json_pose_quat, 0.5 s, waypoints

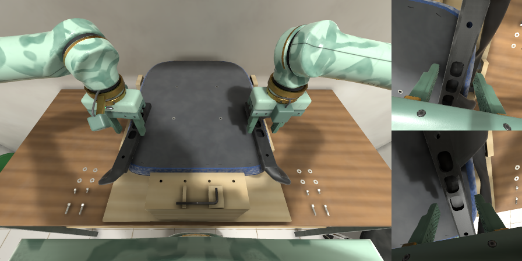R 389 -178 1039, 0 0 -100, 0 -100 0, 55. L 384 175 1040, 0 0 -100, 9 100 0, 55. Base. Head 0 54. Camera 131 0 1387, 58 0 -81, 0 -100 0
{"right": {"position": [0.389, -0.178, 1.039], "rotation": [0.000, 1.000, 0.001, -0.002], "gripper": 0.055}, "left": {"position": [0.384, 0.175, 1.040], "rotation": [0.000, 0.047, 0.999, -0.001], "gripper": 0.055}, "base": [0.000, 0.000, 0.000], "head": [0.001, 0.948]}

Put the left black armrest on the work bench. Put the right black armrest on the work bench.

{"right": {"position": [0.388, -0.179, 1.014], "rotation": [0.000, 1.000, 0.012, -0.002]}, "left": {"position": [0.383, 0.176, 1.014], "rotation": [0.001, 0.059, 0.998, -0.001]}}
